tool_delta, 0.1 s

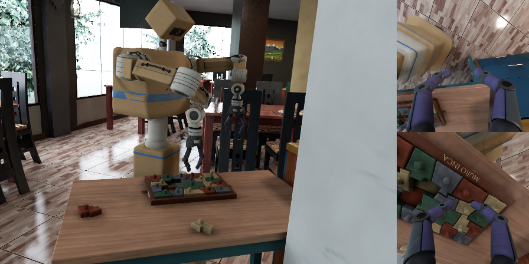R 3 466 1273, 0 100 -1, 71 1 71, 34, tips 0 -27 146, 0 24 146. L 221 382 1639, 1 100 0, 98 -1 19, 45, tips 0 31 146, 0 -30 146. Base. Camera 1261, 1 23 97, 100 -5 0

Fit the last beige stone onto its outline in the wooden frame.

R461467497500500471511t500495500i500507500 L500500500500500500501t500500500i500500500 B500500500
